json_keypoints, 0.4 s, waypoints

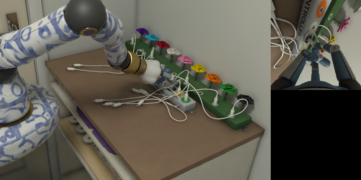R 630 -81 920, 84 -7 -54, 54 -6 84, 12, tips 0 28 101, 7 1 142, -7 1 142. Base. Camera -67 -922 1585, 45 70 -55, 85 -52 4
{"arm": {"points": [529.7, -71.9, 985.0, 621.4, -79.9, 906.4, 638.7, -81.9, 933.4], "thumb": [0.0, 28.3, 101.4], "index": [6.9, 0.8, 142.0], "middle": [-6.9, 0.8, 141.9]}, "base": [0.0, 0.0, 0.000]}

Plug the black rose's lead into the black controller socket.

{"arm": {"points": [529.2, -73.1, 972.1, 618.2, -80.7, 889.6, 640.0, -83.2, 923.0], "thumb": [0.0, 28.2, 101.0], "index": [-12.1, -4.3, 128.8], "middle": [12.0, -6.4, 127.9]}, "base": [-0.1, 0.1, 0.000]}
